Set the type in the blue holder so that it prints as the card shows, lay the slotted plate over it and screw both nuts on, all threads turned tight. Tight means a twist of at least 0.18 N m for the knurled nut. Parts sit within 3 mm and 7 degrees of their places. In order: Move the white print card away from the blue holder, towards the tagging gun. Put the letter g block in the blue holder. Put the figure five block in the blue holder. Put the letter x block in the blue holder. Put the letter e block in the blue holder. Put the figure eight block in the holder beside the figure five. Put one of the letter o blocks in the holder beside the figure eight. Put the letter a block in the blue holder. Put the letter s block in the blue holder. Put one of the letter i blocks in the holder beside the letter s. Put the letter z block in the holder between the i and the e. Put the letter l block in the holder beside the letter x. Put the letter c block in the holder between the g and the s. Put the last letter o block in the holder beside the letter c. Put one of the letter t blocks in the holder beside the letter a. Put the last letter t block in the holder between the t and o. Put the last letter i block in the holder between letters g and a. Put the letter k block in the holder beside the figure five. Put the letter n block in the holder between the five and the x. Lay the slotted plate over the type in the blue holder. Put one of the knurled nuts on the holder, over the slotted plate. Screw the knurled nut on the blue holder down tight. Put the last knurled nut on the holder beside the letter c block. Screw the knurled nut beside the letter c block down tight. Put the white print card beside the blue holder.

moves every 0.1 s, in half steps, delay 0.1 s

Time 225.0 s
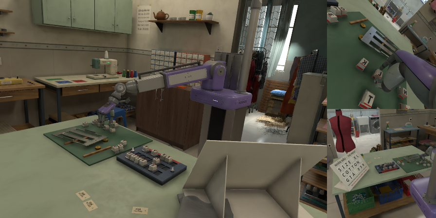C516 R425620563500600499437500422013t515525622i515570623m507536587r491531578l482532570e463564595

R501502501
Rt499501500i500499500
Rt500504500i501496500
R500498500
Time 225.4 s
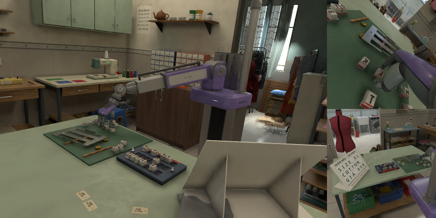C516 R425621564500600499437500422012t515526622i515570623m507536587r491531578l482532570e463565595

Rt500504500i500495499
Rt500504500i500495499
hold
Rt500502499i500501500r500500499
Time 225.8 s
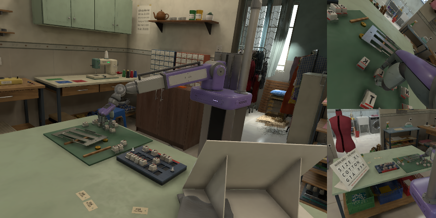C516 R425621563500600499437500422006t515529622i515565622m507536587r491531578l482532570e463565595

Rt500505498i500497500m500499496r500499496l501499497
R501496501m500498496
R501482501t500503499i501495499m500498496r500499496l502499496
R501464501t500504499i501494499m500498496r500499496l502500496
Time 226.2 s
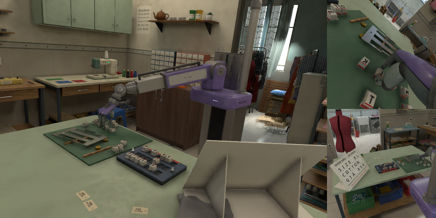C516 R425621563500600500437500422004t515531621i515566623m507535583r491530575l482531567e463565595

R501446501i501494499m500498496r500499496l501500496
R500440500t501506499m500499496r500499496
R500458500m500499496r500499496l500500498
hold
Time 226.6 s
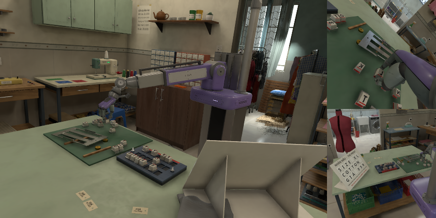C516 R425610563500600500437500422003t515531622i516565623m507533579r492529571l483531563e463557595

R501496501
Rm500500498r500500497
hold
R506490494
R512474481
R529468459
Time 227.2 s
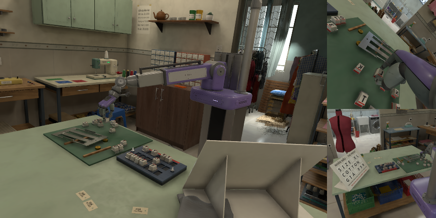C516 R425609563500600499437500422003t515531622i516565623m507533576r492529569l483531561e464555594

R550476431
R567488411
R575494397
R579496393
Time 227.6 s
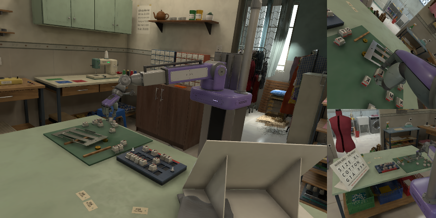C516 R435604550500600500437500422003t515531622i516565623m507533575r492529569l483531561e472551584

R579498393
R579498393
R579498390
R578498391
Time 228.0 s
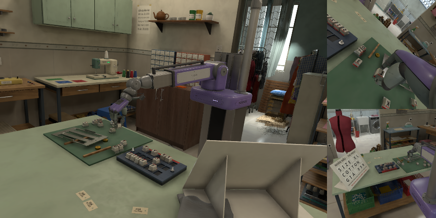C516 R451604527500600500437500423003t515531622i516565623m507533575r492529569l483531561e486550565

R578498391
R578498394
R579498393
R579498393
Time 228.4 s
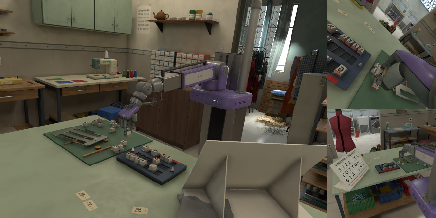C516 R467604504500600500437500423003t515531622i516565623m507533575r492529569l483531561e500550546

R578498391
R578496391
R579496393
R578498394
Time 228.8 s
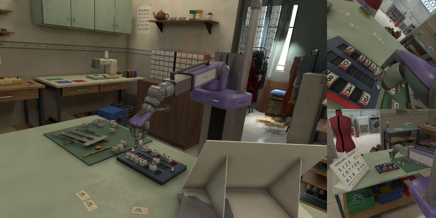C516 R484604481500600500437500423003t515531622i516565623m507533575r492529569l483531561e513550526

R579498393
R572510400
R560532419
R542546446
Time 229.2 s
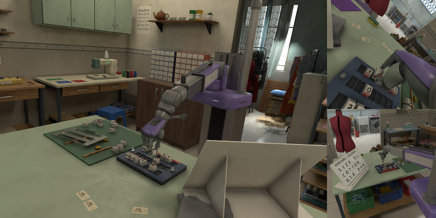C516 R500605459500600500437500423003t515531622i516565623m507533575r492529569l483531561e525551505

R519548477
R503536497
R499516504
R499502504500500500500
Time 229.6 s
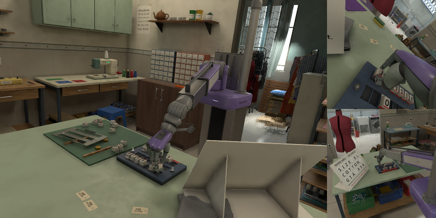C516 R505615451500600500437500422003t515531622i516565623m507533575r492529569l483531561e529560498

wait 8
R500496503
hold
hold
hold
R500504503
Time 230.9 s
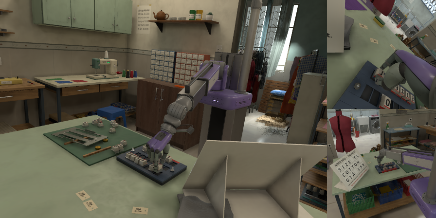C516 R505615451500600500437500422003t515531622i516565623m507533575r492529569l483531561e529560498

R500508503500498500500
R499510501
R499506501
R500506503
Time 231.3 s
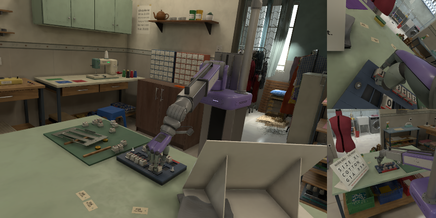C516 R505617451500600500438500422003t515531622i516565623m507533575r492529569l483531561e529562498

R500504503
R500504503
R500504503
hold
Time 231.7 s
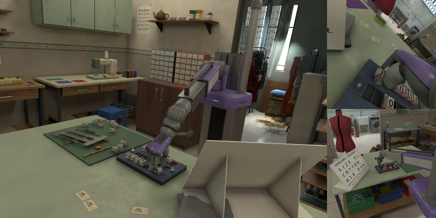C516 R505619452500600500438500422003t515531622i516565623m507533575r492529569l483531561e529563498

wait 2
Rt500503499i500497499r500500499
Rt500499500i500499500r500500499l500500499
Ri500501500r499500500l500500499
Rt500499500r499500500l500500501
Rt500499500i500501500r500500501l500500501
Rt500498500i500502500r501500500
Rt500497500i500503500
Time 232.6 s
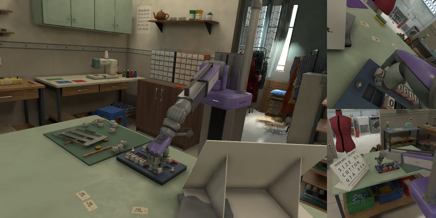C516 R505619452500600500438500422005t515529622i515567623m507533575r491529569l482531561e529563498

Ri500503500
hold
Rt500498500m500501503r499501503l500500504
Rt500498500m500500506r499502505l500501506
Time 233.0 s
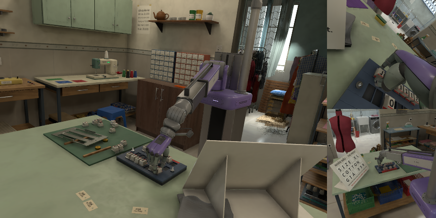C516 R505619452500600500438500422010t515527622i516570623m507533575r492529569l482531561e529563498

Rm500500506r499502505l500501504
R499496501m500501505r500501503l500501502
Rr500501503l500501502
R500492503m500501503l500501502
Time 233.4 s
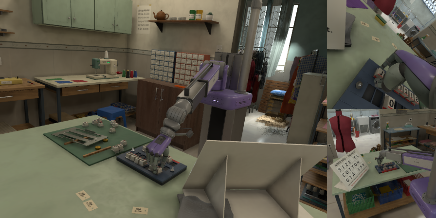C516 R505619451500600500438500422012t515525622i515570623m507533582r491531575l482532566e529563498

R500486503m499501503r500500502l500500504
R501474501
R501464501m500501502r500500501l500500501
R499456507m500502501l500500501
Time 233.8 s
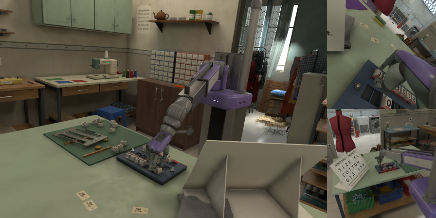C516 R505616451500600500438500422012t515525622i516570623m506534585r491531578l482532570e529561498

R495452514m500502501
R482450533m500501501
R468452558500502500500
R454462584
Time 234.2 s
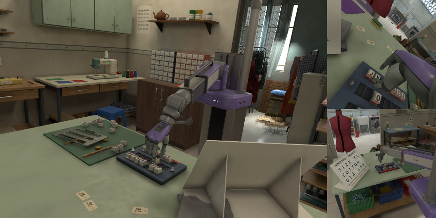C516 R502606456500600500437500422013t515525622i516570623m506536587r491531578l481532570e528553501

R445478603500502500500
R439494614500504500500
R439498614
R438498613500504500500
